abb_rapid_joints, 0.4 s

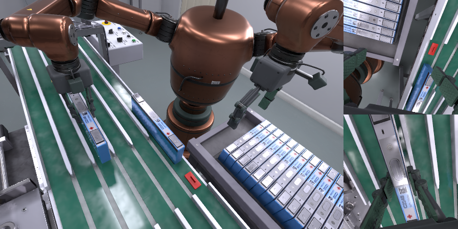R joints 111 81 -97 73 -70 92 -32, 640 -415 123, -1 0 -100, -71 71 0, 31. L joints 123 53 -77 91 119 -99 112, 625 93 233, 0 0 -100, 71 -71 0, 138. Torso joints 250. Camera 1017 -113 577, -70 -2 -71, -15 98 11
T_ROB_R: MoveAbsJ [111.1,80.9,-96.6,73.3,-69.7,91.8,-31.8], vmax, fine, tool0;
T_ROB_R: g_MoveTo 31.3;
T_ROB_L: MoveAbsJ [122.6,53.1,-77.4,91.4,118.6,-99.0,112.4], vmax, fine, tool0;
T_ROB_L: g_MoveTo 137.8;
Set_torso [249.6];

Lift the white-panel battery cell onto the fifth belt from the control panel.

T_ROB_R: MoveAbsJ [111.9,81.1,-96.3,73.4,-69.7,92.8,-31.4], vmax, fine, tool0;
T_ROB_R: g_MoveTo 0.0;
T_ROB_L: MoveAbsJ [122.6,53.4,-77.4,91.8,118.6,-98.8,112.5], vmax, fine, tool0;
